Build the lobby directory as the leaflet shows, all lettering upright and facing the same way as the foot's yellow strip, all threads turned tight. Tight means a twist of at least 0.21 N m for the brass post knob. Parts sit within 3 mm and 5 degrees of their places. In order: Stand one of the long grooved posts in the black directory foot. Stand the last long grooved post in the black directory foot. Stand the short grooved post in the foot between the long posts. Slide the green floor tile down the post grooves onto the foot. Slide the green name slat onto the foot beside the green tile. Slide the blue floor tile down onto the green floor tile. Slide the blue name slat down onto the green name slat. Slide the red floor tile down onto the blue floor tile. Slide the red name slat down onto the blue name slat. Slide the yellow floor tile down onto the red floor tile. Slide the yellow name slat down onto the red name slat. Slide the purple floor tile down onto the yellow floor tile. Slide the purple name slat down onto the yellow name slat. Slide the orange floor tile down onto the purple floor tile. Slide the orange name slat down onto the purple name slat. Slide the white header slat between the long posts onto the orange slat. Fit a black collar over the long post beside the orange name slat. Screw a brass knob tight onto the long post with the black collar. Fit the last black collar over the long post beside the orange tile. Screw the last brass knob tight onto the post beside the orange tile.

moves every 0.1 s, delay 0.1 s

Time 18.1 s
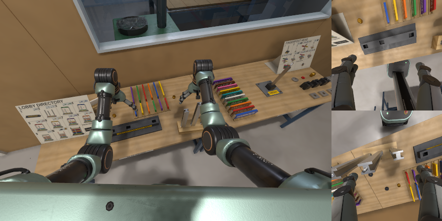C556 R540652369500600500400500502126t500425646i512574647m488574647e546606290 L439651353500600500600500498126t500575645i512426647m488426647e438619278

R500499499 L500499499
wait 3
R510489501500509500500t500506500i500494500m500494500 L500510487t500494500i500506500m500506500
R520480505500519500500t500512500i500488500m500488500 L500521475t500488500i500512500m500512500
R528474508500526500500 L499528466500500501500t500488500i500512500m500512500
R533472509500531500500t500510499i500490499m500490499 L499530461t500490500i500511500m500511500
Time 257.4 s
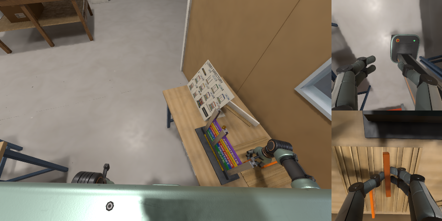C556 R631707300500600500459500591006t500489645i512512646m488512647e609612232 L437675260497600500600503494049t500534646i512468646m488468646e433605181

R484449513500470501500
R484449513499469501500
R484449513499470500500
R484448513500470500500
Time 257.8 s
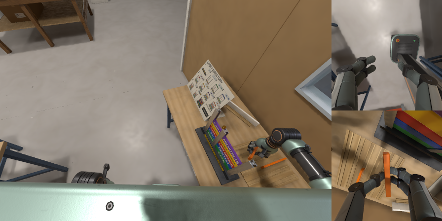C556 R624685305500600500423500564006t500489645i512512646m488512647e618603229 L437675260497600500600503494049t500534646i512468646m488468646e433605181

R484450513500470501500
R484449513500470501500
R485449513500471500500
R485449513500471500500
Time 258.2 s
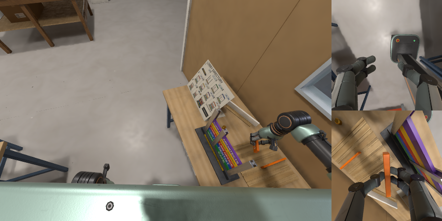C556 R618665310500600500404500528006t500489645i512512646m488512647e626593233 L437675260497600500600503494049t500534646i512468646m488468646e433605181

R484449513500471500500
R486458510499475500500
R489466508500480500500
R494481505500489500500
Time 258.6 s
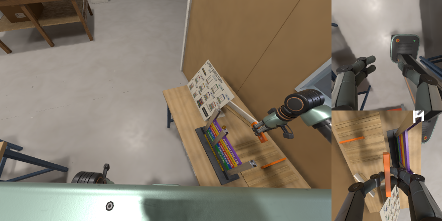C556 R611641316500600500402500480006t500489645i512512646m488512647e629587239 L437675260497600500600503494049t500534646i512468646m488468646e433605181

R498494501
hold
hold
hold
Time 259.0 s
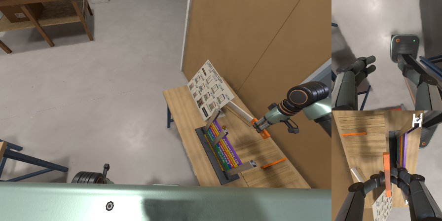C556 R610637318500600500404500471006t500489645i512512646m488512647e629588241 L437675260497600500600503494049t500534646i512468646m488468646e433605181

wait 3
R499499499 B501503500
B505514499
B510528498
R493498501 B515541497
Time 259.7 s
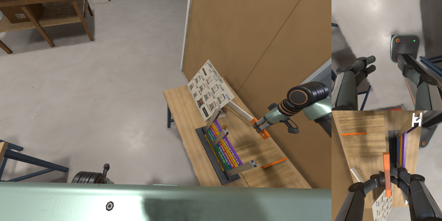C556 R609637318500600500404500471006t500489645i512512646m488512647e627588242 L436674260496600500600504494049t500534646i512468646m488468646e430605182

B518550497
B519553497
B518550497
B516542497
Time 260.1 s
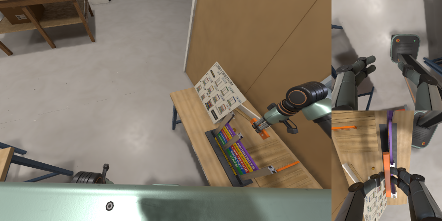C556 R609636317500600500404501471006t500489645i512512646m488512647e630588241 L436675259497600500600503494049t500534646i512468646m488468646e431605181

Ri500481491m500480490 B512531498
B506516499
hold
hold
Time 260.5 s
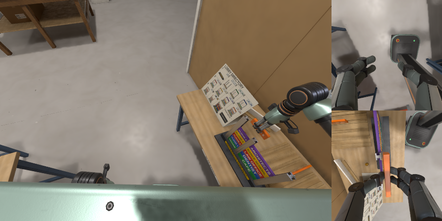C557 R611636317501600500404501471006t500489645i512512646m488512646e632587240 L438675259497600500600503494049t500534646i512468646m488468646e435605180

hold
hold
hold
R496498501500500500500
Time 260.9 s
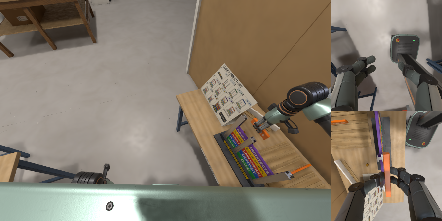C556 R610637318500600500404500471006t500489645i512512646m488512646e628588242 L436674260497600500600503494049t500534646i512468646m488468646e431605182

hold
R500499499
hold
hold
